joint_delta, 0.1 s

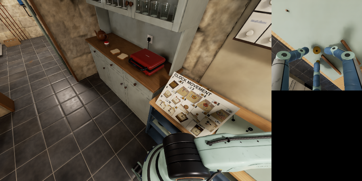R joints 130 72 52 7 62 -63, -467 -512 854, 1 1 -100, 33 -94 0, 46, tips 0 -31 146, 27 15 146, -27 16 146. Torso joints 281. Base. Camera 32 160 1529, 51 -42 -75, -64 -77 0

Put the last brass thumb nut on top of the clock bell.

R498515501501483500494t500503501i497498501m503498500 B500500500
